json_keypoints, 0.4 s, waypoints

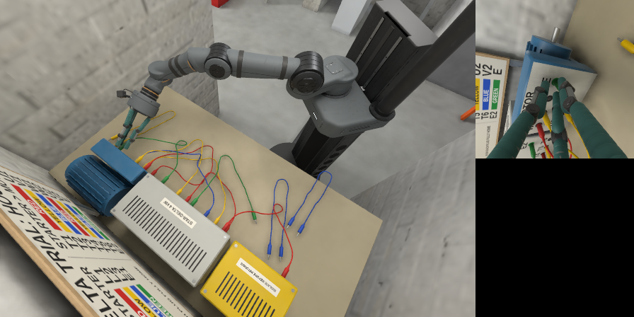R 884 22 130, 66 61 -43, 43 -78 -44, 20. Base. Camera 586 518 831, -13 -43 -90, -97 25 3
{"arm": {"points": [804.5, -51.2, 182.2, 875.4, 37.8, 139.1, 892.7, 6.2, 121.3]}, "base": [0.0, 0.0, 0.000]}

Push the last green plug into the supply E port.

{"arm": {"points": [798.6, -55.5, 188.2, 867.9, 36.9, 147.1, 889.5, -2.5, 125.2]}, "base": [-0.1, -0.1, 0.000]}
